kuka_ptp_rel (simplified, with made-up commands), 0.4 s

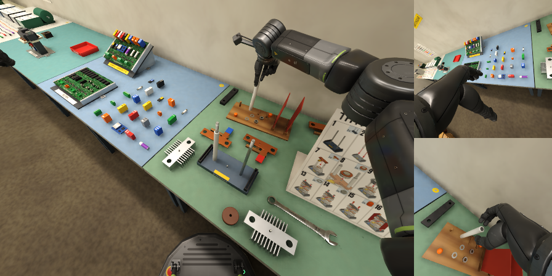R joints 99 20 -99 52 -116 70 -113, 713 -212 174, 0 0 -100, 88 -48 0, 32, tips 15 23 125, 24 70 125, 6 70 126, -10 40 66, -21 39 59. L joints 23 109 15 111 105 -80 26, 371 407 399, 0 0 -100, -100 0 0, 96, tips 15 12 123, 21 -106 124, 4 -106 125, -13 -107 122, -28 -104 102. Torso joints 258. Base. Head 0 48. Camera 105 2 560, 62 0 -79, 0 -100 0

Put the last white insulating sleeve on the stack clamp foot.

R: PTP_REL {A1 -0.84, A2 0.06, A3 -0.32, A4 0.23, A5 -0.50, A6 -0.73, A7 0.74}
R: GRIP(32.0)
